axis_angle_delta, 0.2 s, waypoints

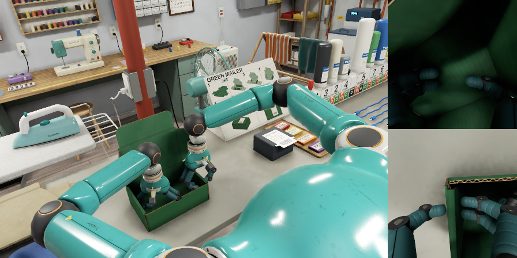R 492 -73 35, -4 5 -100, 5 100 5, 22, tips 0 -18 127, 12 20 130, -12 21 130. L 529 71 1, 8 -4 -100, 61 79 2, 41, tips 0 30 128, 12 -29 127, -12 -28 129. Base. Camera -115 323 674, 73 -47 -49, -59 -80 -9

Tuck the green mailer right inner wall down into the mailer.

right position: -0.2 -0.2 -0.1; rotation: -0.91 0.41 -0.01 3.1; gripper: 2.7; thumb: 0.0 -0.4 0.2; index: 0.0 0.1 0.1; middle: 0.0 0.1 0.1
left position: 0.0 0.2 -0.7; rotation: 0.57 0.19 0.80 0.9; gripper: 4.5; thumb: 0.0 0.2 0.1; index: 0.0 -0.2 0.3; middle: 0.0 -0.1 0.1
base: 0.0 0.0 0.0
